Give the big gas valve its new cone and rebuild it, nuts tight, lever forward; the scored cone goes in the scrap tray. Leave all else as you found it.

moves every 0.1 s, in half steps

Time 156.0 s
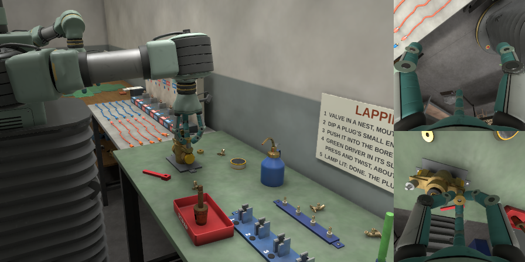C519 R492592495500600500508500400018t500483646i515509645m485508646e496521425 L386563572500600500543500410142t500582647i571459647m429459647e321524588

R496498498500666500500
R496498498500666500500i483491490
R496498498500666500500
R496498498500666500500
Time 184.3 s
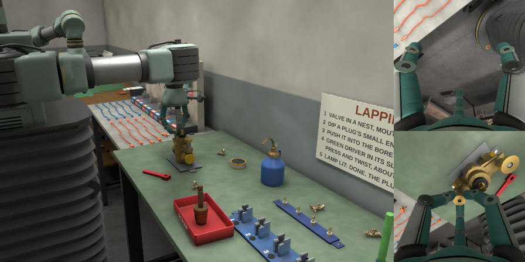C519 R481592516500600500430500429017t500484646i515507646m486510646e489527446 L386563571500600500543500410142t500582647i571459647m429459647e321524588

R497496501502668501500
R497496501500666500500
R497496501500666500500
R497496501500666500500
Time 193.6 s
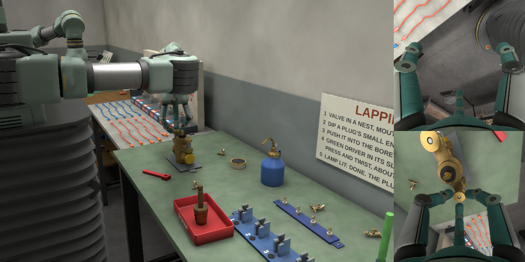C519 R481590517500600500407500536026t500478647i518510646m482511647e489533447 L386563571500600500543500410142t500582647i571459647m429459647e321524588

R499498497500336500500m499500500
R497496496500334500500
R497496496500334500500
R497496496500334500500
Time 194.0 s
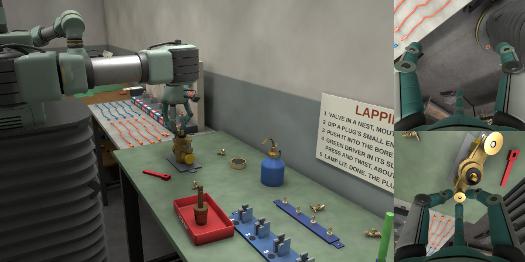C519 R481590517500600500413500450028t500478647i519511646m481511647e489527447 L386563571500600500543500410142t500582647i571459647m429459647e321524588

R499498497500336500500e497476505
R499498497500336500500
R499498497500336500500
R499498497500336500500
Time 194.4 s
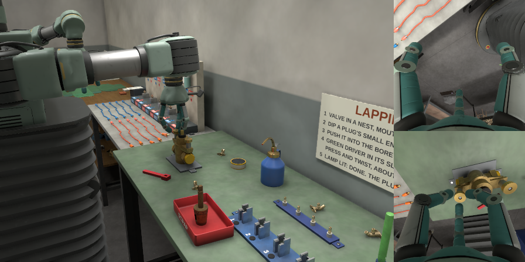C519 R481590517500600500483500401028t500478647i519511646m481511647e489523447 L386563571500600500543500410142t500582647i571459647m429459647e320523588

R499496497500336500500
R499496497500336500500
R501496498500334500500
R501498498499334502500
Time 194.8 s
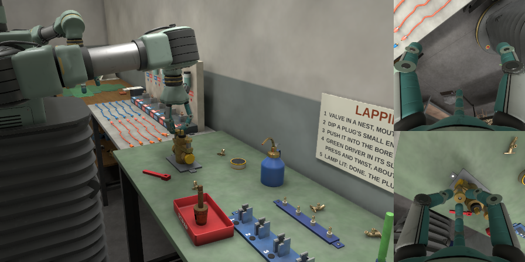C519 R481590517500600500556500417028t500478647i519511646m481511647e488518447 L386563571500600500543500410142t500582647i571459647m429459647e320523588

R499498497499334502500
R499498497499336502500e494488508
R499500497500336500500
R499502497500336500500
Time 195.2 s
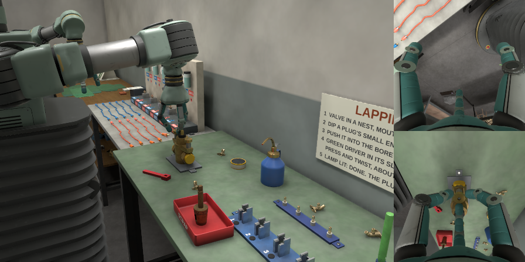C519 R481590517500600500600500502028t500478647i519511646m481511647e488515448 L386563571500600500543500410142t500582647i571459647m429459647e321523588

R499506497500334500500
R499510497500342500500
R499508497500384500500
R499504497500432500500
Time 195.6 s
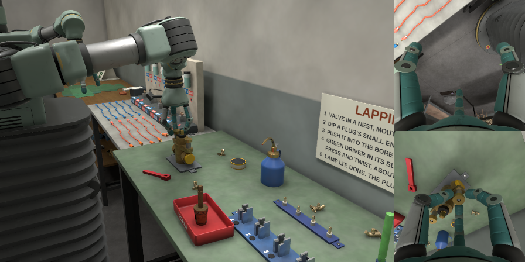C519 R481592517500600500570500571028t500478647i519511646m481511647e487513449 L386563572500600500543500410142t500582647i571459647m429459647e321524588

hold
hold
hold
hold
Rt500504500i497498500m504498500
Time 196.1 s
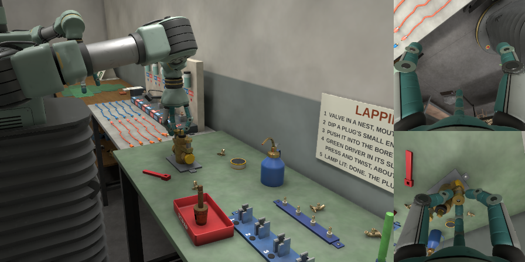C519 R481592517500600500565500576028t500478647i519511646m481511647e487513449 L386563571500600500543500410142t500582647i571459647m429459647e321524588

R499498497500504500500t500505500m505498500
R499498497500522500500t500505500i496498500m505498500
R499498497500544500500t500500499i496498501m501500500
R499498497502584501500t500499499i496498500
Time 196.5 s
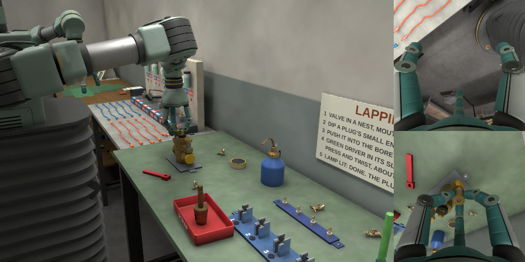C519 R481592517500600499571500570021t500481647i516509647m484510647e487513449 L386563571500600500543500410142t500582647i571459647m429459647e321524588

R499498497502620501500t500505498i497498498m505496497
R499498497500648500500t500511496i491495494m513492493e504522495
R499498497500660500500t500514495i486492492m517490491
R499498497500664500500t500514494i485492491m518488490
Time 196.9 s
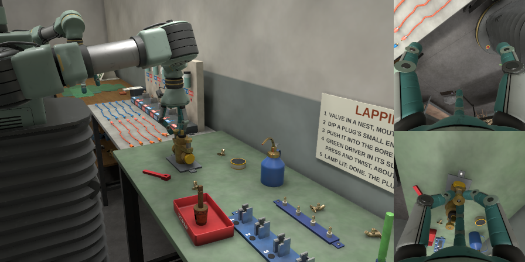C519 R481592517500600500600500509018t500483646i514508646m485511647e488516448 L386563571500600500543500410142t500582647i571459647m429459647e321524588

R499498497501666498500t500515493i483491490m518486489
R497498496501666498500i482491489m519485488
R497498496501666498500
R497498496500666500500e504530497
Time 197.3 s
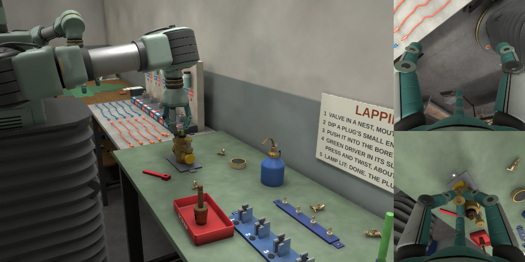C519 R481592517500600500570500428018t500483646i514508646m486511646e488519448 L386563571500600500543500410142t500582647i571459647m429459647e321524588

R496496498500666500500
R496498498500666500500
R496496498500666500500
R496498498501668498500
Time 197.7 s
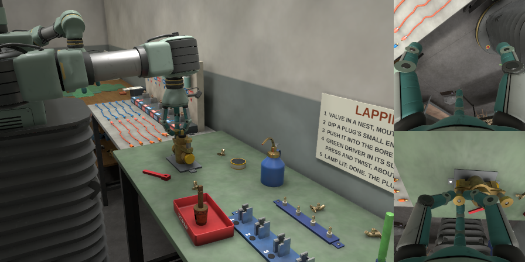C519 R481592516500600500500500400018t500483646i514508646m486511646e489523447 L386563571500600500543500410142t500582647i571459647m429459647e321524588

R496498500501668498500
R496498500501666498500t500515493i482492490e499540502
R496498500502666501500
R497498501502666501500i481494490m517484488
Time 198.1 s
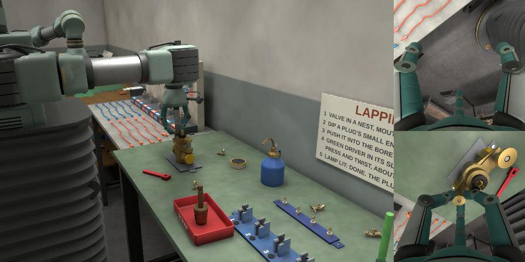C519 R481592516500600500416500446018t500483646i515508646m487511646e489528447 L386563571500600500543500410142t500582647i571459647m429459647e321524588

R497498501502666501500
R497498501500666500500
R497498501501666498500
R497498501501666498500t500516492i481493489m515483489
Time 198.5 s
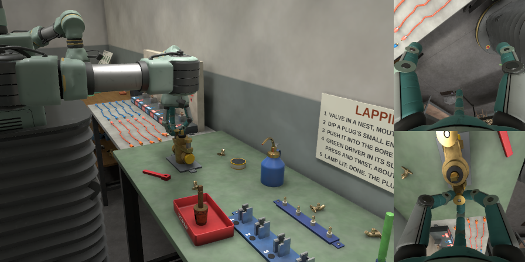C519 R481592516500600500405500532018t500483646i515507646m487511646e489534446 L386563571500600500543500410142t500582647i571459647m429459647e321524589

R498498499500666500500e491548505
R498498499500668500500i479496490
R498498499500660500500t501516492i478498490
R496498498500618500500
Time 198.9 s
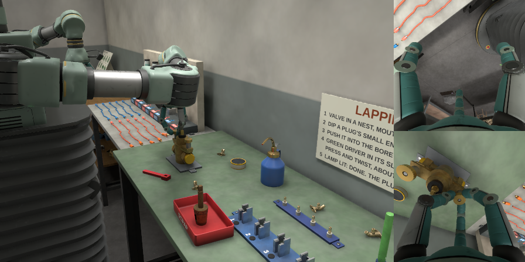C519 R481593516500600500464500593018t500483646i517504646m489512646e488541447 L386563571500600500543500410142t500582647i571459647m429459647e321524588

R496498498500570500500t501516492i477501490m511481490
Rt501516492m510478490
Rt501516492i478505491m510476490
Rt501516491i478506491m509475489
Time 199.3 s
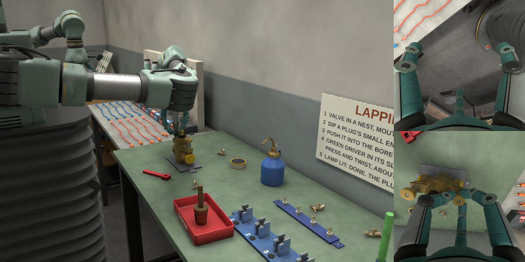C519 R481593516500600499493501600017t500483646i515502645m490514646e487543447 L386563571500600500543500410142t500582647i571459647m429459647e321524588

Rt501516492m509474489
Rt501513494i483501493m509482491
R502496501t500504498i495501498m503494498
R502492501t500499500i501501500m499500500
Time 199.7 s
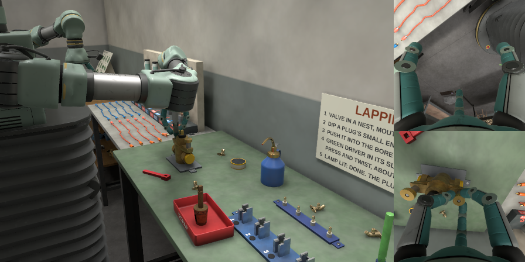C519 R481593516500600499493501600019t500482647i517501645m490515646e487543447 L386563571500600500543500410142t500582647i571459647m429459647e321524588

R500480500t500498500i501502500m498501500
R498466499t500497500i501503500m496501500
R499442497503490499500t500497500i501503500m496501500
R498426495503480499500
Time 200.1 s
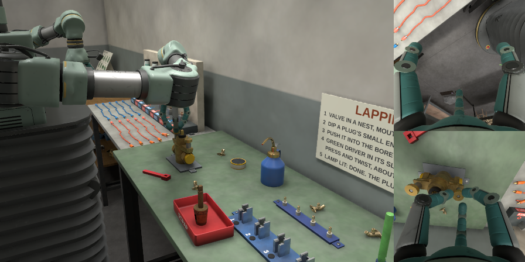C519 R481589517500600500493500600024t500479647i518504645m487516646e488540447 L386563572500600500543500410142t500582647i571459647m429459647e321524588

R498424481500468500500t500499500i501504501m496499501
R493436465500460500500i501505501m496497501
R487468440500454500500i501505501m496496501
R481498415500452500500m497497500
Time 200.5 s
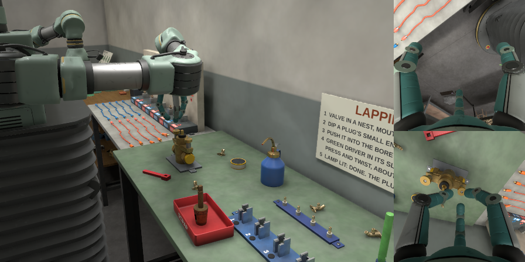C519 R480579513500600500474500597027t500478647i519509646m483513647e490532444 L386563572500600500543500410142t500582647i571459647m429459647e321524588

R477526388500446500500i500502500
R473542369500442500500i500502500
R469548363499440502500
R470550365499440502500
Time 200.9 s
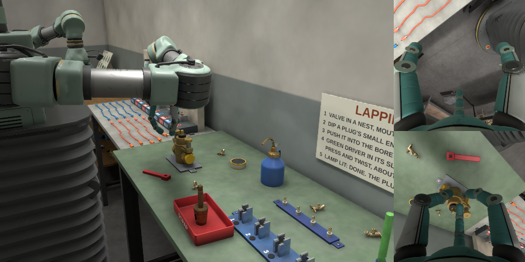C519 R476585492500600501443500583028t500478647i519511646m481512647e495536428 L386563571500600500543500410142t500582647i571459647m429459647e321524588

R473554387497444501500
R479562412497448501500
R485576444500454500500
R493588470500458500500
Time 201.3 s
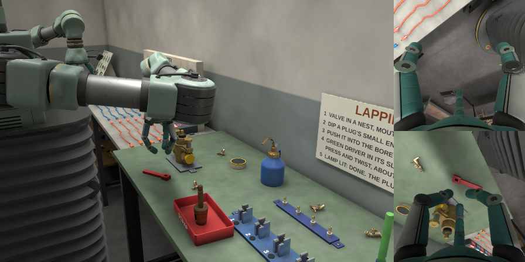C519 R472595479500600500423500564029t500478647i519511646m481512647e497541414 L386563571500600500543500410142t500582647i571459647m429459647e320524588

R496584485500470500500
R499568493
R499542497
hold
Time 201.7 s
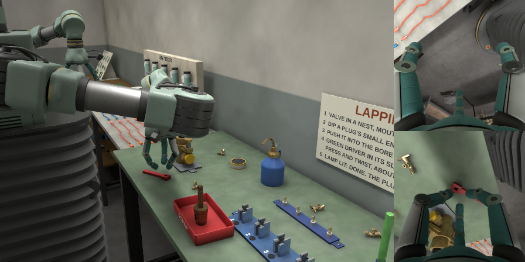C519 R472606478500600500417500555029t500478647i519511646m481512647e495547412 L386563572500600500543500410142t500582647i571459647m429459647e320524588

hold
hold
R499498497
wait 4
R499506497t500493500i506504500m493503500
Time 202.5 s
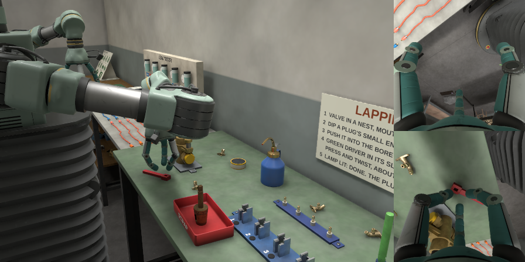C519 R472606478500600500417500555029t500477647i520511646m481512647e495548412 L386563571500600500543500410142t500582647i571459647m429459647e321524588

R502516496500498500500
R502530496i505503500
R502538496500496500500t500498500
R500538496
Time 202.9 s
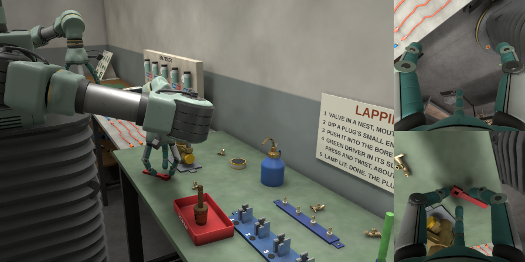C519 R473611478500600500416500554043t500471647i525515647m474515647e495550411 L386563571500600500543500410142t500582647i571459647m429459647e321524588

R500534496
hold
hold
R498502499
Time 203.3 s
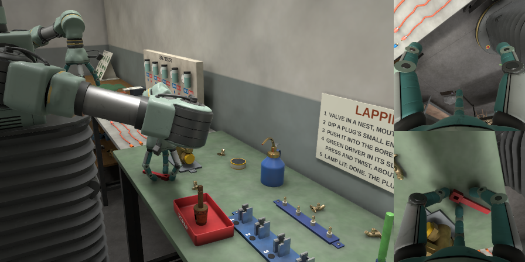C519 R473615478500600500416500554043t500471647i525515646m474515646e494553411 L386563571500600500543500410142t500582647i571459647m429459647e321524588

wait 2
Ri496498501m504498501
R499500497
hold
Ri499499501m501500501
Ri501500501m499501501
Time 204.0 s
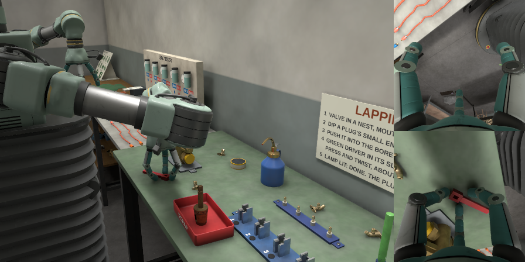C519 R473614478500600500416500554039t500470647i523513648m477513648e494553411 L386563571500600500543500410142t500582647i571459647m429459647e321524588

Ri502500501m498501501
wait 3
Rt500506500i493496499m507496499
hold
Rt500506500i493496499m507496499
Rt500506500i494497500m506497500
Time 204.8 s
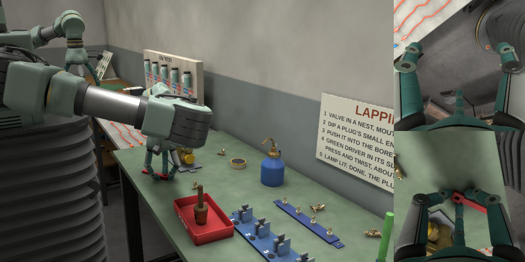C519 R473614478500600500416500554026t500476647i517510647m483510647e494553411 L386563571500600500543500410142t500582647i571459647m429459647e321524588

Rt500506500i495497500m505497500
Rt500504499i495497498m505497498
Rt500511495i486492492m514492492
Rt500518491i477487485m522487485
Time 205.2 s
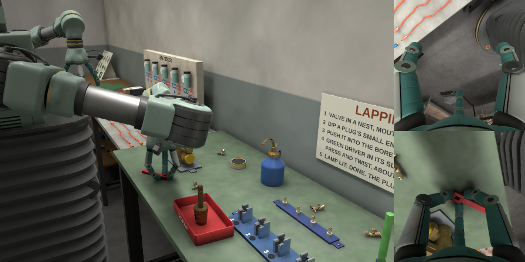C519 R473614478500600500416500554022t500479647i516509647m484509647e494553411 L386563571500600500543500410142t500582647i571459647m429459647e321524588

R499496497t500520489i475486483m524486483
R499486497t500519490
R498468499500494500500
R498446499502484501500m524488484
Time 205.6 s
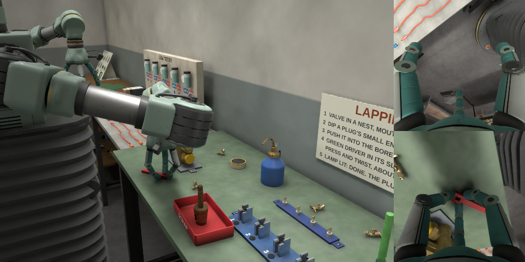C519 R473613478500600500416500554020t500480646i515509646m485508646e494552411 L386563571500600500543500410142t500582647i571459647m429459647e321524588

R502426505502470501500
R505410512500458500500
R515402529499446502500
R522400551499440502500
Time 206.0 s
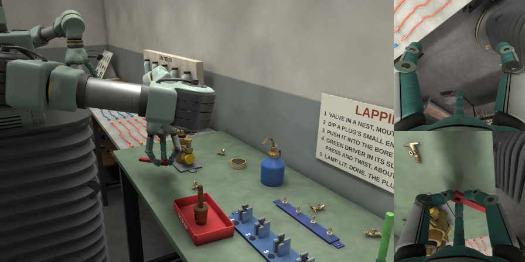C519 R474601480500600500407500537020t500480646i515509646m485508646e496542413 L386563571500600500543500410142t500582647i571459647m429459647e320524588

R531398573499434502500
R536396586499430502500
R538396590500430500500
R537400587502432501500
